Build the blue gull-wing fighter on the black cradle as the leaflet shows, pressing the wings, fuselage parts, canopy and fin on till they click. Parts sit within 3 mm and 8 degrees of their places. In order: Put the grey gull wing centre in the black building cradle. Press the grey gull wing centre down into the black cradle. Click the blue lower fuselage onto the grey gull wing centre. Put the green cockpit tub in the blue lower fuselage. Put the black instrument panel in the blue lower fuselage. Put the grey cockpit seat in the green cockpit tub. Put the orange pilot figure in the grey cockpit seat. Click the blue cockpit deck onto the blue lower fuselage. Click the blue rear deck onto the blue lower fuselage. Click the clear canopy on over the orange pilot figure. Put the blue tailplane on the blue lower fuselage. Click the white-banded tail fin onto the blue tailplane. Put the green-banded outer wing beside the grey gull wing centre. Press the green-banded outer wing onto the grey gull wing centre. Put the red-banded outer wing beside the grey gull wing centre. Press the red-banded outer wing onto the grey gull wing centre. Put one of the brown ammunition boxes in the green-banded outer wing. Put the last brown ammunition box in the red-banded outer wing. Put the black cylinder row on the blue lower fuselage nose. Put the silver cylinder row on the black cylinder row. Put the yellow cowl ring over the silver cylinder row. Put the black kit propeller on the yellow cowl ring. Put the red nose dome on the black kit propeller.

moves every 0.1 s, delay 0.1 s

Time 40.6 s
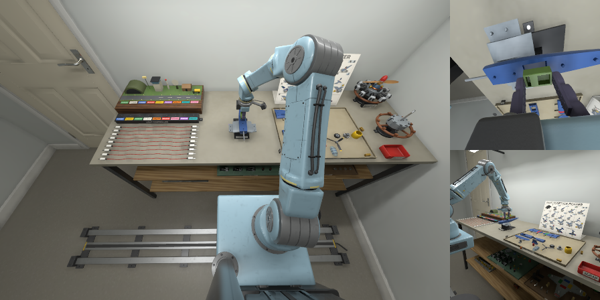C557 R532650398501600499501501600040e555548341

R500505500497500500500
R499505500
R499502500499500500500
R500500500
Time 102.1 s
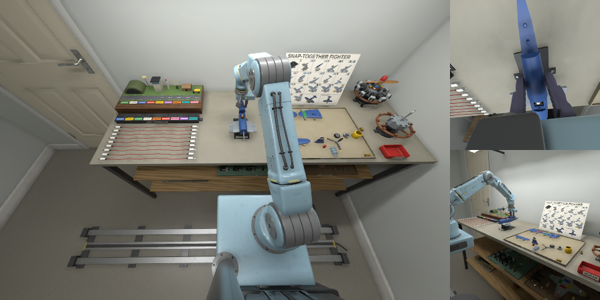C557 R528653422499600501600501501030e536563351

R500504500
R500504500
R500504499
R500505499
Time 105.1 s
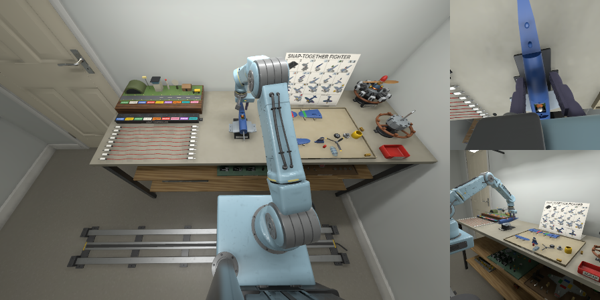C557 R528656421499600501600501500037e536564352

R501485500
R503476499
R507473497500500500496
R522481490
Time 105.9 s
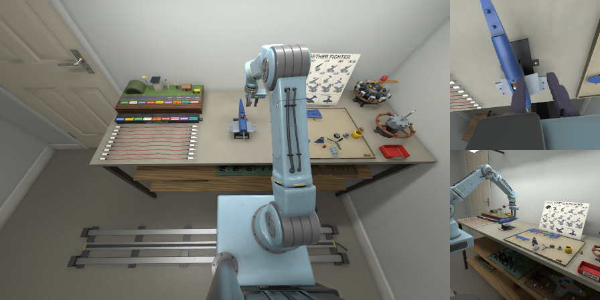C557 R547647412499600501600501500033e547551344

R548510477500500499500
R549509477
R548510477
R547510478
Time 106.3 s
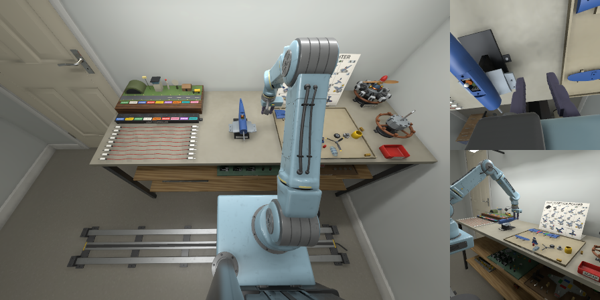C557 R566651402500600501600500500033e558547340

R548509477
R548509477
R547510477
R548510477
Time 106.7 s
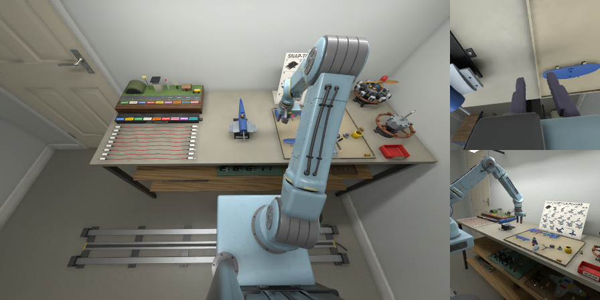C557 R589655390500600501600500500033e571546337

R548510478
R548510477
R549510477500501499500
R548509477
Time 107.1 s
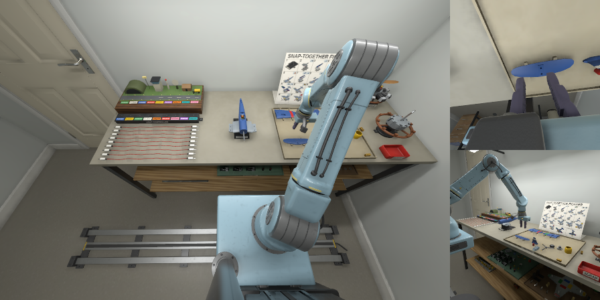C557 R610660380500600501600500500033e584548333

R548510477
R547510478
R547510478
R548509477
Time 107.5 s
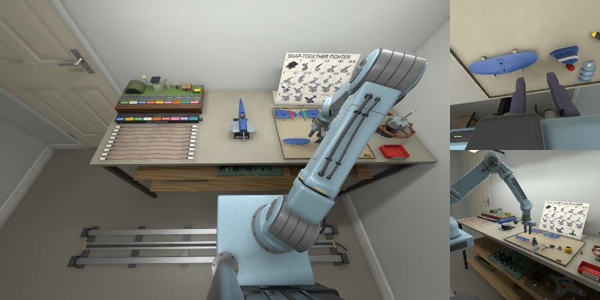C557 R630664370501600501600499499033e598551328

R548510477
R543511479
R539511481
R528511487
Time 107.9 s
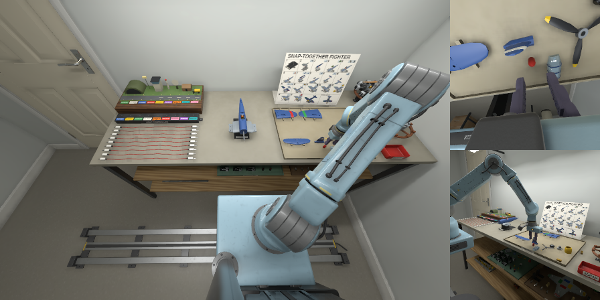C557 R647668361500600500600500499033e610557322

R516510492
R507507497
R502504499
hold
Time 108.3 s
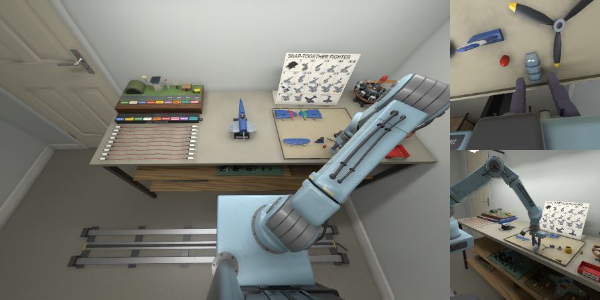C557 R654672358501600500600499500033e614560322

hold
hold
R500504500
R500509500
R500512500
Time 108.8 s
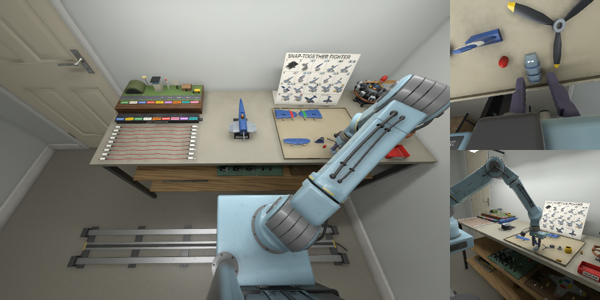C557 R654674358501600500600499499033e614561322

R501512500
R501510500
R501506500
R500503500
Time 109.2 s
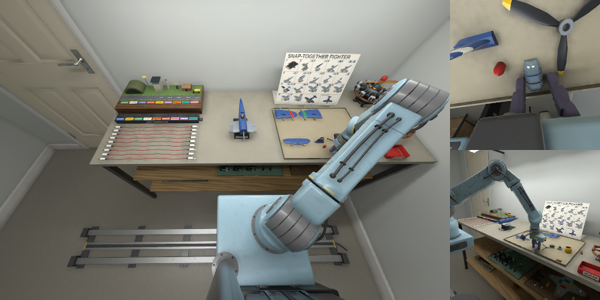C557 R654678358501600500600499499033e616564323

hold
hold
R500500500500500500467
hold
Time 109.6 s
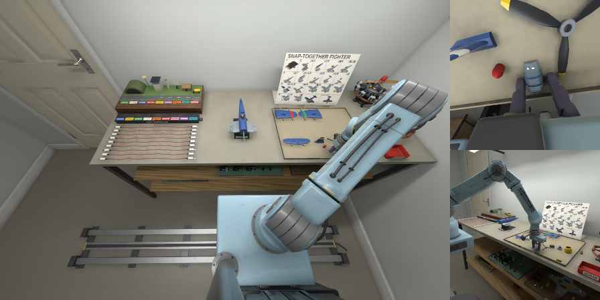C557 R654678358501600500600499499033e616564323

hold
hold
hold
hold
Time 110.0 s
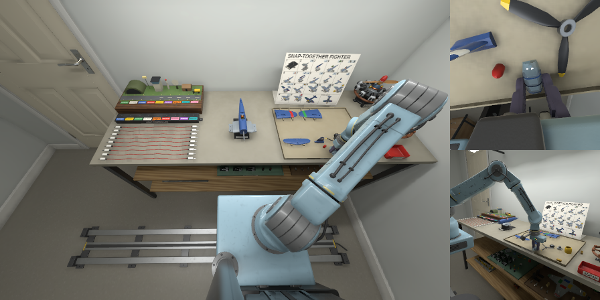C557 R654678358501600500600499499025e616564323

hold
R500496500
R500492500
R500487500
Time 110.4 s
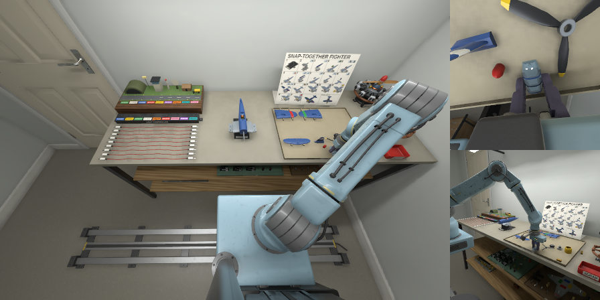C557 R654677358501600500600499499025e615563323

R500484500
R500486500
R500491500
R500496500
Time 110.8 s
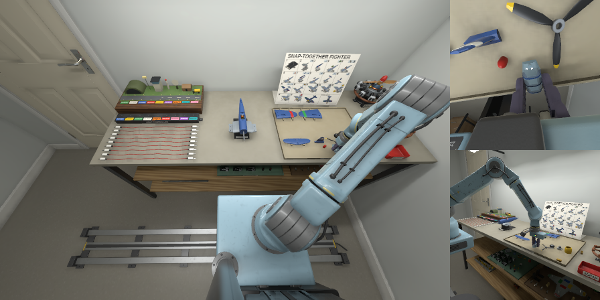C557 R654671358501600500600499499025e614560321

R500498500
hold
hold
R493496502
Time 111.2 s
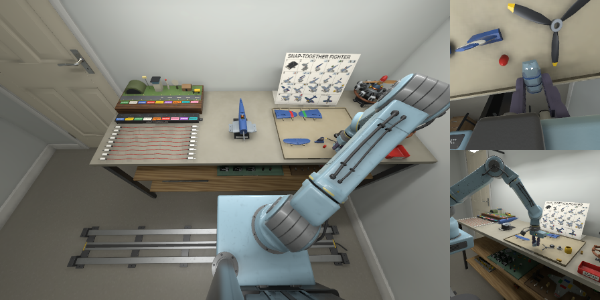C557 R654670358501600500600499499025e614559321

R483490506
R470481510
R461474514
R457471515
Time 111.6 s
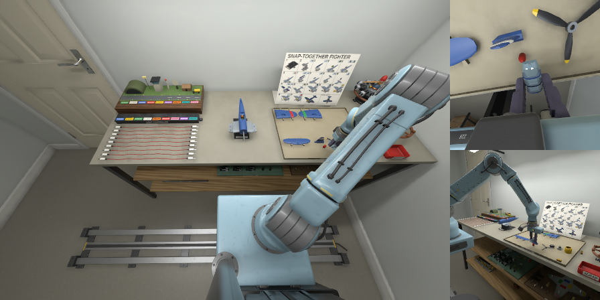C557 R640661363501600501600499499025e605552322

R456471515499500500500
R454472515
R453474516
R452479517
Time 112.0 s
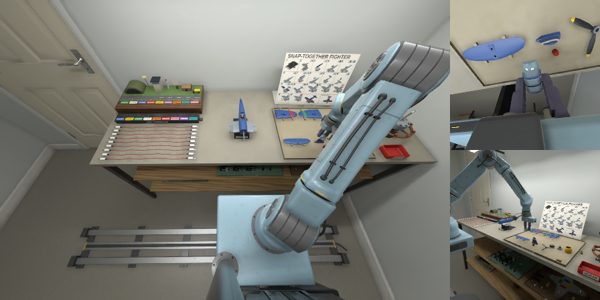C557 R623651369501600500600499499025e590542323

R450484517
R449490517
R449495517
R448499518
